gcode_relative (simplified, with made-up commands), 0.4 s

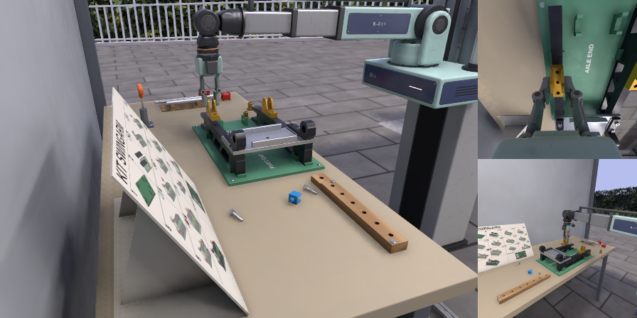R 755 -57 936, 0 0 -100, -100 1 0, 24. Base. Camera 1010 989 1237, -28 -86 -43, -95 32 -3

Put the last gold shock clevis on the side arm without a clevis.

G91 G1 X0.0 Y0.0 Z-9.0 A0.0 B0.0 C0.0 S0.4
